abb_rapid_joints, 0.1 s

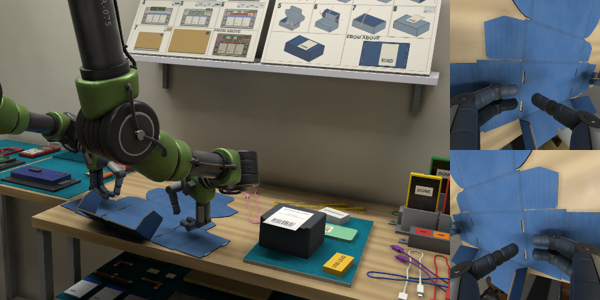R joints 8 5 69 69 -89 72, 481 -102 858, 4 49 -87, -1 -87 -49, 18, tips 0 -18 129, 12 17 131, -12 17 131. L joints 11 9 65 67 -95 68, 488 131 858, 2 -49 -87, -4 -87 49, 18, tips 0 18 130, 12 -17 131, -12 -17 131. Torso joints 774. Base. Camera -387 -789 1308, 81 53 -24, 56 -83 5
T_ROB_R: MoveAbsJ [7.6,5.2,69.5,68.7,-89.4,71.9], vmax, fine, tool0;
T_ROB_R: g_MoveTo 18.0;
T_ROB_R: Set_thumb [0.0,-17.9,129.1];
T_ROB_R: Set_index [11.5,17.4,130.9];
T_ROB_R: Set_middle [-11.5,17.1,130.8];
T_ROB_L: MoveAbsJ [11.4,8.9,64.6,66.9,-95.2,68.1], vmax, fine, tool0;
T_ROB_L: g_MoveTo 17.9;
T_ROB_L: Set_thumb [0.0,17.8,129.7];
T_ROB_L: Set_index [11.5,-17.2,130.9];
T_ROB_L: Set_middle [-11.5,-17.0,130.9];
Set_torso [773.7];
Set_base [0.0,0.0,0.0];

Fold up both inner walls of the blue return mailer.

T_ROB_R: MoveAbsJ [8.3,4.6,71.2,67.8,-90.2,72.4], vmax, fine, tool0;
T_ROB_R: g_MoveTo 17.8;
T_ROB_R: Set_thumb [0.0,-18.0,129.1];
T_ROB_R: Set_index [11.5,17.1,130.7];
T_ROB_R: Set_middle [-11.5,16.8,130.1];
T_ROB_L: MoveAbsJ [11.9,8.3,66.8,65.9,-96.0,69.2], vmax, fine, tool0;
T_ROB_L: Set_thumb [0.0,18.1,129.8];
T_ROB_L: Set_index [11.5,-16.8,130.2];
T_ROB_L: Set_middle [-11.5,-16.6,130.7];
